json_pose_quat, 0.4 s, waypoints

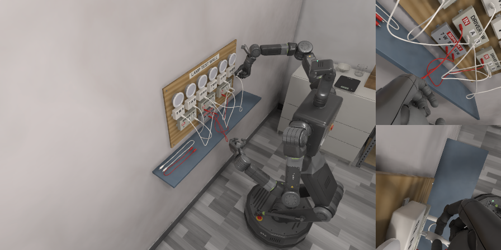R 583 -152 1172, 39 75 -54, -5 -57 -82, 0, tips 18 35 106, 22 56 108, 6 45 63, -10 44 56, -22 42 51. L 314 204 1009, 7 -100 -6, -94 -9 32, 9, tips 18 -30 106, 17 -65 108, 6 -43 74, -10 -40 66, -21 -39 60. Base. Camera -168 1221 2149, 49 -55 -68, -77 -63 -5
{"right": {"position": [0.583, -0.152, 1.172], "rotation": [0.451, -0.870, 0.114, -0.163], "gripper": 0.000, "thumb": [0.018, 0.035, 0.106], "index": [0.022, 0.056, 0.108], "middle": [0.006, 0.045, 0.063], "ring": [-0.010, 0.044, 0.056], "little": [-0.022, 0.042, 0.051]}, "left": {"position": [0.314, 0.204, 1.009], "rotation": [0.543, 0.607, -0.401, 0.419], "gripper": 0.009, "thumb": [0.018, -0.030, 0.106], "index": [0.017, -0.065, 0.108], "middle": [0.006, -0.043, 0.074], "ring": [-0.010, -0.040, 0.066], "little": [-0.021, -0.039, 0.060]}, "base": [0.000, 0.000, 0.000]}

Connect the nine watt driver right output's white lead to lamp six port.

{"right": {"position": [0.592, -0.151, 1.174], "rotation": [0.449, -0.872, 0.115, -0.161], "thumb": [0.021, 0.045, 0.102], "index": [0.021, 0.046, 0.102], "middle": [0.007, 0.046, 0.063], "little": [-0.021, 0.042, 0.051]}, "left": {"gripper": 0.010, "thumb": [0.018, -0.029, 0.106], "index": [0.017, -0.065, 0.107]}}
